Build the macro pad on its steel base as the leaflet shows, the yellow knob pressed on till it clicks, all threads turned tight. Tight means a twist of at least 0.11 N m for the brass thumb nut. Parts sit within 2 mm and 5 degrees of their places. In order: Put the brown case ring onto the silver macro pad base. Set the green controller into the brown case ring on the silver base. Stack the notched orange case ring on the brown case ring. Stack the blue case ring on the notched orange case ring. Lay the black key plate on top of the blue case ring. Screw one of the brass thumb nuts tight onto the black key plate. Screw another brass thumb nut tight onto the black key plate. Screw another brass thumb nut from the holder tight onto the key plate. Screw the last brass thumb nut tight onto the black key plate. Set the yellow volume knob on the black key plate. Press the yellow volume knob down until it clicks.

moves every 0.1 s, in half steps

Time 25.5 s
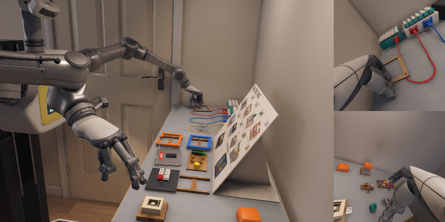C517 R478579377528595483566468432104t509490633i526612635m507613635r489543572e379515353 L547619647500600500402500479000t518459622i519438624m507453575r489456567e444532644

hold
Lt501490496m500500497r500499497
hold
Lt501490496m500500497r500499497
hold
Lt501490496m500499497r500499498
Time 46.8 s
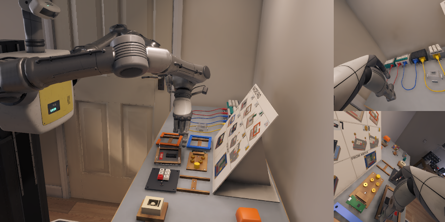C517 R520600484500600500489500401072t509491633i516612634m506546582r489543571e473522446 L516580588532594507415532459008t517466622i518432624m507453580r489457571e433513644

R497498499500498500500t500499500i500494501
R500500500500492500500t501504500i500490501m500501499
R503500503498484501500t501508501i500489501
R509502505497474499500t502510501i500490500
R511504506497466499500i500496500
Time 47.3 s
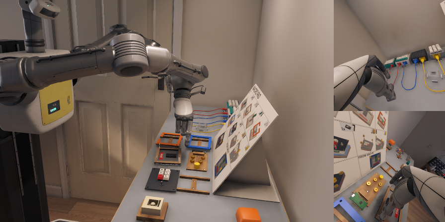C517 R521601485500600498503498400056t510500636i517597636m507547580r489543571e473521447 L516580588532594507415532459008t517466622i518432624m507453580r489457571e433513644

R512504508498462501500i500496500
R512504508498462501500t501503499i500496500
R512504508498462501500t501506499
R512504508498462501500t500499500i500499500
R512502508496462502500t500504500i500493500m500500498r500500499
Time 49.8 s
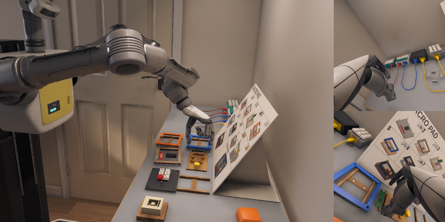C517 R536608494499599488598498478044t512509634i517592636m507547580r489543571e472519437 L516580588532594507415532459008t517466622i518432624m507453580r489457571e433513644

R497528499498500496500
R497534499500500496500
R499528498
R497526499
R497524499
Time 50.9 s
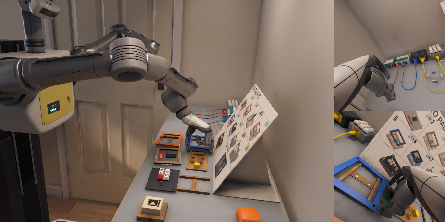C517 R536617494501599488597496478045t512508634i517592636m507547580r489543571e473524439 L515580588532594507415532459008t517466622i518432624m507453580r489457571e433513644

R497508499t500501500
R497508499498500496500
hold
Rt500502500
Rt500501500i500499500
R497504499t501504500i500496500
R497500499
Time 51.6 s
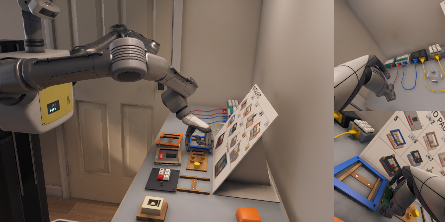C517 R536617494501599487597496478045t512508634i517591636m507547580r489543571e473524440 L515580588532594507415532459008t517466622i518432624m507453580r489457571e433513644

R497498499i500496500
Ri500495500
R498496501i500495500
Ri500495500
Rt501504500i500495500
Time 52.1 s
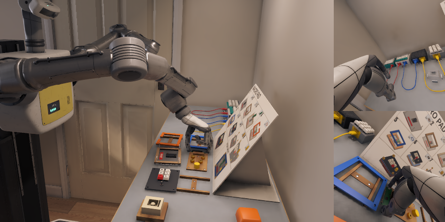C517 R536617495502599487597495478038t512511634i517583636m507547580r489543571e473524440 L516580588532594507415532459008t517466622i518432624m507453580r489457571e433513644

Ri500495500
Rt501503500i500494499
Rt500501500i500497499
Rt500507500i500493499m500500498r500500498
Rt500507500m500500496r500500497
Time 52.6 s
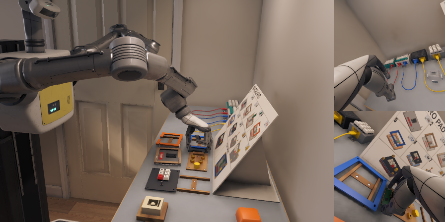C517 R536616495502599487597495478033t513513634i516579635m507547579r489543570e473523440 L516580588532594507415532459008t517466622i518432624m507453580r489457571e433513644

Rt500508500i500493499r500500497
Rt500507500i500492499m500500497r500500497
Rt500507499i501492499m500500497r500501497
Rt500507499i501492499
R497498499t500507499i501492499m500500498
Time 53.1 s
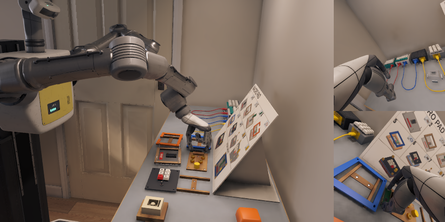C517 R536616495503599487597495478025t513519634i517574635m507547574r489544566e473523440 L515580588532594507415532459008t517466622i518432624m507453580r489457571e433513644

R497494497t500503500i500499500m500500501r500500501
R496492495t499496500i500510501m500500502r500499503
R495488493501496502500t499491500i500518500r500499505
R495486493503492503500m500500502
R494486491504488505500t499494500m500500505
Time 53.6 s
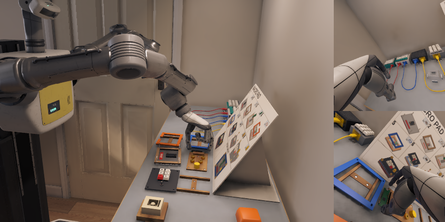C517 R535614494501599488598496481041t512511634i517590635m507547576r489543571e472522438 L516580588532594507415532459008t517466622i518432624m507453580r489457571e433513644

R495486489505486507500r500500501
R495486489505486507500
R494488491506490504500
R496492495503494503500
hold
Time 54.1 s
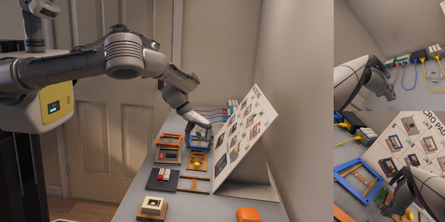C517 R535612492498600491599501490044t512509634i517592635m507547580r489543571e471521431 L516580588532594507415532459008t517466622i518432624m507453580r489457571e433513644

hold
hold
R497506499
R496512500
R496516502
R498514501501500497500
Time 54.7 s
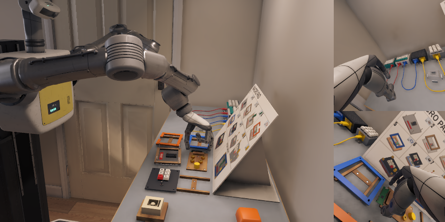C517 R535614493498600491599501490044t512509634i517592635m507547580r489543571e472522432 L516580588532594507415532459008t517466622i518432624m507453580r489457571e433513644

R497514499
R497514499
hold
R497502499
hold
hold
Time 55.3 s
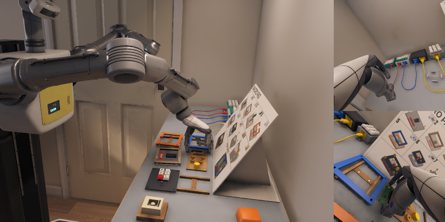C517 R535617493499600492599500490044t512509634i517592635m507547580r489543571e472524432 L516580588532594507415532459008t517466622i518432624m507453580r489457571e433513644

Ri500497500
Rt501504500i500494500
Rt501503500
Rt500503500i499495500
Rt500498500i500495500
Rt499500500i500498500
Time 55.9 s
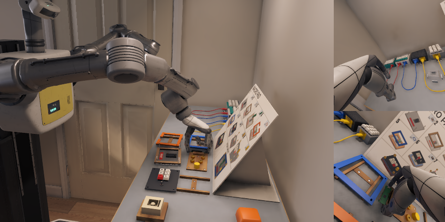C517 R535616493499600492599500490039t512511634i516586635m507547580r489543571e472524432 L516580588532594507415532459008t517466622i518432624m507453580r489457571e433513644

Rt500505500i500494500m500500498r500500499
Rt501510500i501490499m500500496r500500497
Rt500511500i501488499
Rt500508499m500500497r500500497
Rt500507499m500500497r500500497
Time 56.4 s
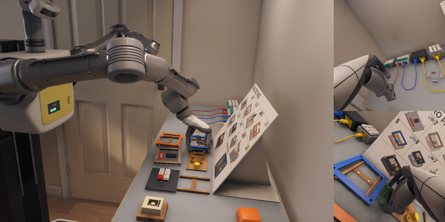C517 R535616493499600492599500490034t513517634i517585636m507547576r489543568e472524432 L516580588532594507415532459008t517466622i518432624m507453580r489457571e433513644

Rt500506499m500500497r500500497
Rt499506500m500500497r500500497
Rt499506500m500500497r500501497
R496492500t499506500m500500497r500501497
R496484500t499505499m500500497r500501497
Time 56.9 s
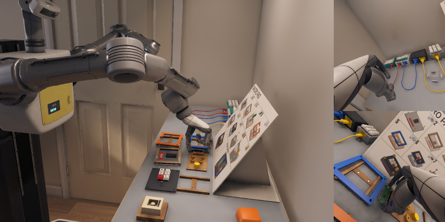C517 R535616493499600492599500490032t513517634i517584636m507547571r489544563e472523432 L516580588532594507415532459008t517466622i518432624m507453580r489457571e433513644

R496478500t499505499m500500497r500501498
R497476497t500507499i500491499m500501498r500501499
R497476499t500508499i500493499r500502499
R499478498t500509499i500492499
R499484498t499497501i499503501m500499512r500498510
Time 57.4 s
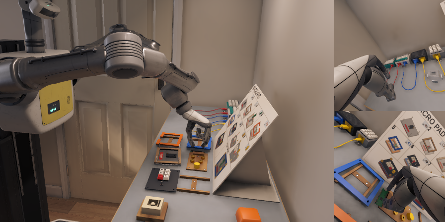C517 R535610493499600492599500490013t515529633i517568634m507548569r489546561e471520431 L516580588532594507415532459008t517466622i518432624m507453580r489457571e433513644

Rt500498502i499502502r500497511
Rt500501501i499500501
Rt501505500
Rt501506500i500495500
Rt501505500
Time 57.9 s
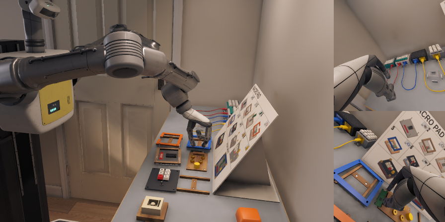C517 R535610493499600492599500490011t515530634i516568635m507547580r489543571e471520431 L516580588532594507415532459008t517466622i518432624m507453580r489457571e433513644

Rt501504500i501495500
Rt501504500i501495500
Rt501504500i501495500
Rt500504500i500495500
Rt500504500i500495500
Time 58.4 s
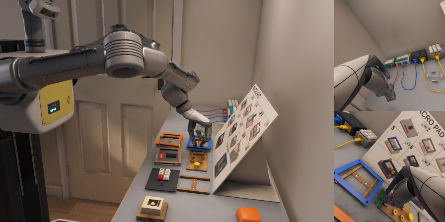C517 R535610493499600492599500490001t516536634i517560636m507547580r489543571e471520431 L516580588532594507415532459008t517466622i518432624m507453580r489457571e433513644

Rt501504500i501495500
Rt501504500i501495500
R497500499500502500500t500498500i499507500
R494504502500508500500t499495500i498510500
R493510505499514498500
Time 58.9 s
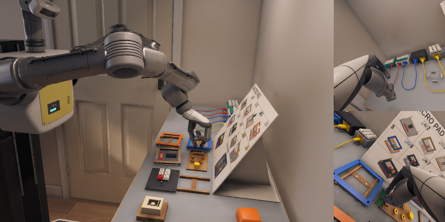C517 R534611493498600492599500486003t516536634i517564636m507547580r489543571e471520432 L516580588532594507415532459008t517466622i518432624m507453580r489457571e433513644

R491512506499516498500
R493512505499512498500
R494510502500508500500
R496510500
R496510500
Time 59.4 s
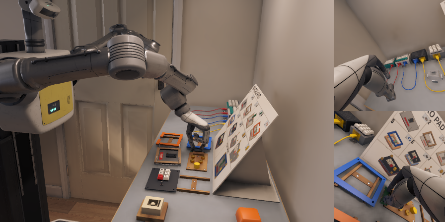C517 R534614494498600492598500478006t516535634i517566636m507547580r489543571e472522436 L516580588532594507415532459008t517466622i518432624m507453580r489457571e433513644

R498508501
R500506504
R500504504
R499502507
R499502507
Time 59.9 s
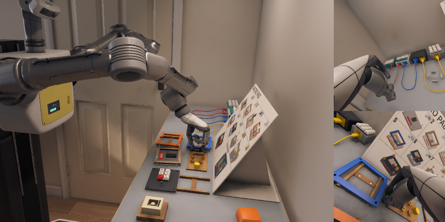C517 R534616496498600492598500479006t516535634i517566636m507547580r489543571e473523437 L516580588532594507415532459008t517466622i518432624m507453580r489457571e433513644

R499502507i500501499
R499502507
hold
hold
Ri500502500
Rt500505499i500497500m500500499r500500499
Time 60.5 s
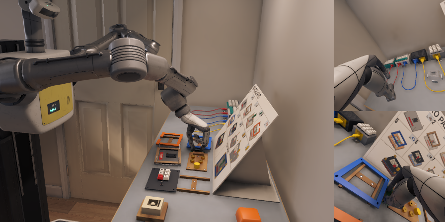C517 R534616497498600491598500478006t516535634i517567635m507547580r489543571e473524438 L516580588532594507415532459008t517466622i518432624m507453580r489457571e433513644

Rt501509497i501493498m500500496r500500497
R499500503t501512497i502490498
R500498504t500507498i501494498m500500496r500500497
R497496503t499500500i499500500m500500497r500500497
R497496503t499495501i499504501m500500497r500500497
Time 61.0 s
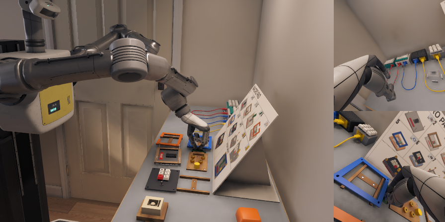C517 R534616498498600492598500479000t517543632i518559633m507547575r489544567e473524439 L516580588532594507415532459008t517466622i518432624m507453580r489457571e433513644

R499498503t498491502i498508502m500499504r500500504
R499496503i499507502m500500506
R498496501
hold
hold
R497494499
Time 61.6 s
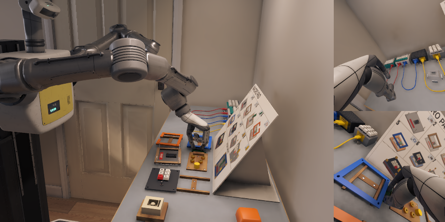C517 R534616499498600492598500479006t516535634i517567635m507547580r489544571e473524440 L516580588532594507415532459008t517466622i518432624m507453580r489457571e433513644

R497490499
R498488501
R500492504
R499496509
R500498511
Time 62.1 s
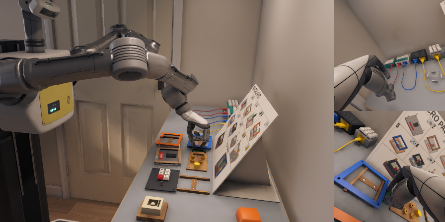C517 R535614500498600492598500478006t516535634i517567635m507547580r489544571e473524441 L516580588532594507415532459008t517466622i518432624m507453580r489457571e433513644

R501498513
R500498511
R497496503
R496492491t500499500i500501500
R498488484t499495500i499504500
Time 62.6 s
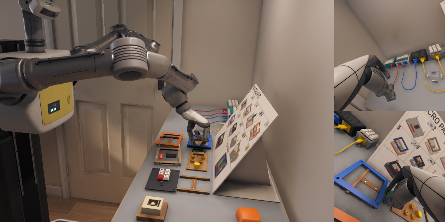C517 R535614501498600492598500478007t516534634i517567635m507547580r489544571e473524442 L516580588532594507415532459008t517466622i518432624m507453580r489457571e433513644

R501490480t499492500i500508500
R504490483t498491500i499510500
R506492483i500507500
R508492484
R507494484
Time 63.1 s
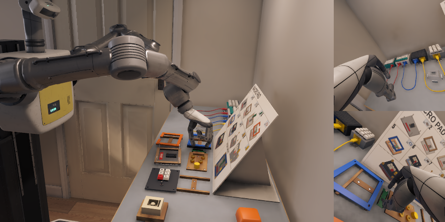C517 R537612497498600492598500478022t514525634i516578635m507547580r489544571e473523439 L516580588532594507415532459008t517466622i518432624m507453580r489457571e433513644

R504494490t500499500
hold
R498496496
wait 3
R504506498503504501500t500501500i500498500
R507512497504508505500t500503500i500497500
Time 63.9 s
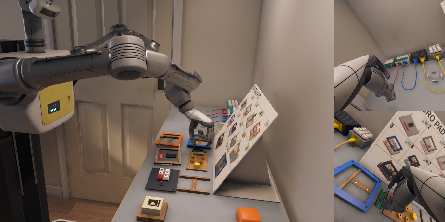C517 R538612496498600492597500478022t514524634i516577635m507547580r489544571e473523438 L516580588532594507415532459008t517466622i518432624m507453580r489457571e433513644

R509516496506508504500t501508499i501493499m500500497r500500498
R507514497506508504500t500499500i499500500m499500500r500500501
R502512499t500499500r500500501
R497510499i499503501m500500502r500500501
R493508499499496498500
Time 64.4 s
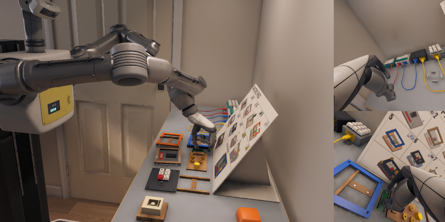C517 R539616496494600496596504472019t515526634i516576636m507547580r489544572e474527438 L516580588532594507415532459008t517466622i518432624m507453580r489457571e433513644

R489504500500492500500
R487500499500488500500
R482498499500484500500
R480498499500482500500i500499499
R482498499502482499500i500498499
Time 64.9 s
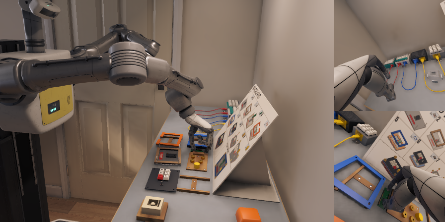C517 R536616496495600495599504484019t515526634i516576636m507547580r489544571e473526435 L516580588532594507415532459008t517466622i518432624m507453580r489457571e433513644

R482498499502484499500
R482498499500484500500
R482498499500486500500
R483498500500488500500t500504499i501496499m500500499r500500499
R483498500500492500500t500508499i501492499m500500496r500500497
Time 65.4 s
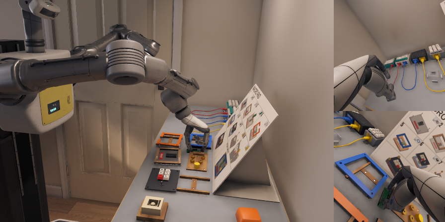C517 R533617496496600495600504497018t515527634i516574635m507547580r489544571e472525431 L516580588532594507415532459008t517466622i518432624m507453580r489457571e433513644

R482498499500492500500t500500501i500500501m499500500r500499500
R482498499501492502500t499496501i499504501m500500501r500500501
R482498499501492502500m500500502
Ri499503500m500500501
R493498499t500497500
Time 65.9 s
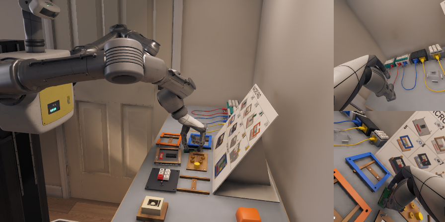C517 R529616497496600494600504503018t515527634i516576636m507547580r489543571e472524429 L516580588532594507415532459008t517466622i518432624m507453580r489457571e433513644

R497494499500504500500
R500488500500506500500
R500480500
R500474500500502500500i500499500
R499472498t500501500
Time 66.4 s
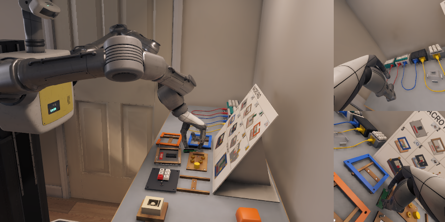C517 R529613497496600494600504500021t514525634i516576635m507547580r489543571e471522429 L516580588532594507415532459008t517466622i518432624m507453580r489457571e433513644

R499476498500502500500
R497484499
hold
hold
R499498498
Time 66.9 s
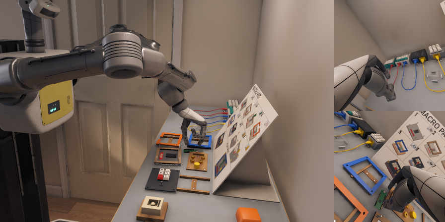C517 R530610497496600494600504499019t515526634i516576636m507547580r489543571e471520429 L516580588532594507415532459008t517466622i518432624m507453580r489457571e433513644

R499494498 L498498494t500502500i500499500
R497480499 L498498479496494500500t499504500i499497500
R497462497 L498500458491486499500i500497500
R496446495499504498500 L500504431487476499500i500498500
R494436490498508496500 L501506411484470498500
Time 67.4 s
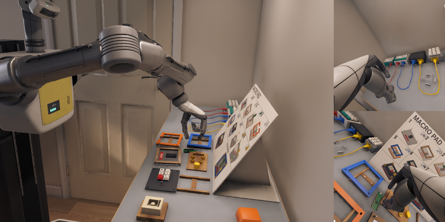C517 R529602496497600494600503497019t515526634i516576636m507547580r489543571e470516428 L516581578532595504421529446013t516470622i518429624m507453580r489457571e442513640

R485424469497512493500 L501508402482468499500
R473420444497516493500 L501508400482468499500e616500408
R461438421496518491500 L500506399480466499500e607504403
R454462402496518491500 L500506399480466499500e597510398
R452482392497518493500 L500508399481468501500e585512396
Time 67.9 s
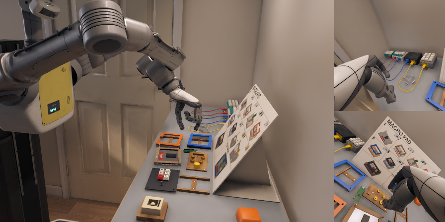C517 R522588479504600492598495483019t515526634i516576636m507547580r489543571e462503417 L517583553533594497441518422013t516470622i518429624m507453580r489457571e470513617

R451490390497518493500 L502508398482470503500e572494389
R449492391497520493500 L502508393484472502500e560474376
R449492391497520493500 L501508390486474502500e548464368
R449492391498518490500 L500506388486474502500e537468368
R449492391498518490500 L500506388486474503500e530484376
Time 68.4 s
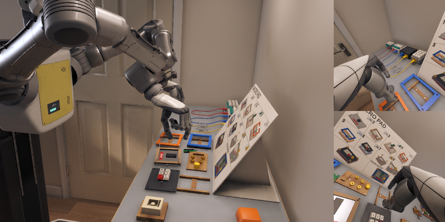C517 R510586452511599490594487468019t515526634i516576636m507547580r489544571e449497398 L517586525532594492462505408013t516470622i518429624m507453580r489457571e485507585

R449492391499518492500 L501508390484474504500e526506388
R452492392497520493500 L501512392484476504500
R452492392497520493500e432498435 L502528398484476502500
R451492395498518490500e427498437 L502548409484476502500
R451492395498518490500 L502572435486476503500
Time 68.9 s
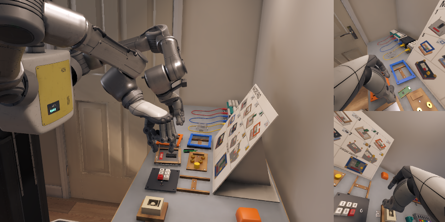C517 R499584424517598487586479454019t515526634i516576636m507547580r489544571e431495380 L518594499532594488484492402013t516470623i518429624m507453580r489457571e491514559

R452492397499518492500 L501584459486478503500
R452490397499518492500 L500576483488482503500
R452490397500518489500 L498554496490488502500
R452490397500518489500 L497524503
R452490397500518489500 L497508503
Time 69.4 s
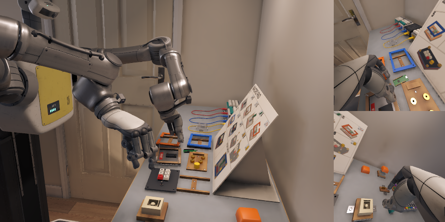C517 R487582397524596485576472441019t515526634i516576636m507547580r489544571e405501363 L518608495531594485496485401013t516470623i518429624m507453580r489457571e494526553

R452490398501518491500e396530462 L499498503
R455492404501518491500e402530471
R465494426500514494500e425526481
R475494450498510494500e450520488
R488496477
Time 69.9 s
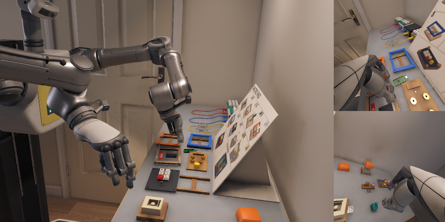C517 R478580377528594482566468432019t515526634i516576636m507547580r489544571e382508356 L518608495531594485495485401013t516470622i518429624m507453580r489457571e494526554

hold
R499498503500500500500
hold
hold
hold
hold
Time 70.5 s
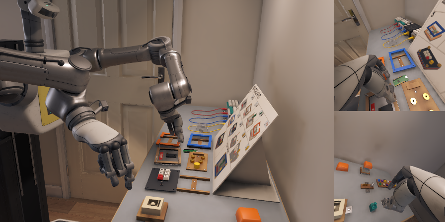C517 R478581376528594482566468432019t515526634i516576636m507547580r489544571e381509356 L518608495531594485495485401013t516470623i518429624m507453580r489457571e494526554

R500496504 L500498504
R500496506 L499500507
hold
hold
hold
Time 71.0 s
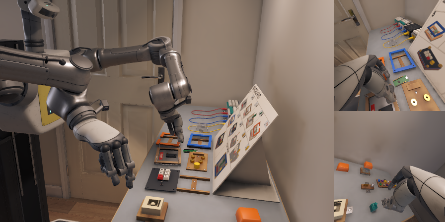C517 R479580377528594482566468432019t515526634i516576636m507547580r489544571e381508356 L518608495531594485495485401013t516470623i518429624m507453580r489457571e494526554

L501500502502500506500
L505504502506498515500
L510510503512498523500
L512516504514498529500
L512518504515500531500e499520461
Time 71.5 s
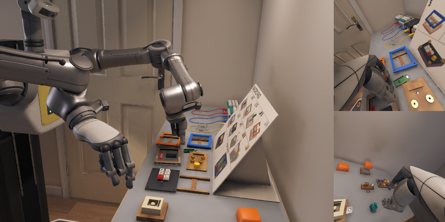C517 R479580377528594482566468432019t515526634i516576636m507547580r489544571e381509356 L520611496514599493499493400013t516470623i518429624m507453580r489457571e494530551

L512516504514500529500e495508457
L510512503511500521500e495506461
L506512504507498512500e495504472
L504518505502500506500e498508479
L505522507e498506486
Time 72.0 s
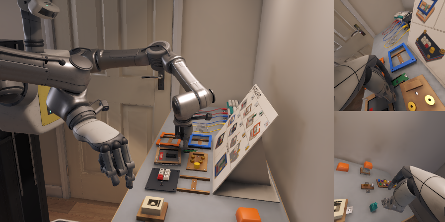C517 R479580377528594482566468432019t515526634i516576636m507547580r489544571e381508356 L522615496500600500499500400013t516470623i518429624m507453580r489457571e493531543

L502524506
L499520503
L498512501
L498504501
hold
hold
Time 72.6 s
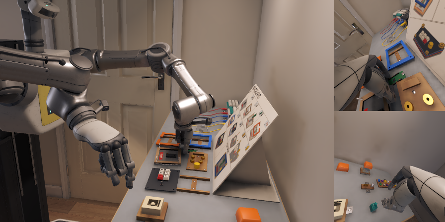C517 R479580377528594482566468432019t515526634i516576636m507547580r489544571e381508356 L522619497500600500499500400013t516470623i518429624m507453580r489457571e493533542

Lt500498500i500502500
Lt501495500i500505500
Lt501494500
Lt501494500i501505500
Lt500498499i500502499
Lt501494498i501505498m500500499r500500498
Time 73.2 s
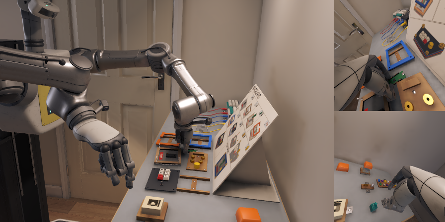C517 R479580377528594482566468432019t515526634i516576636m507547580r489544571e381508356 L522619497500600500499500400007t517466623i518433624m507453580r489457571e493532542

L499502503m500500497r500500497
Lt501493498i501506498m500500496r500500497
Lt501492497i501507497r500500497
L499500503t501491497i501508497m500500497r500500497
Lt501490497m500500497r500500497
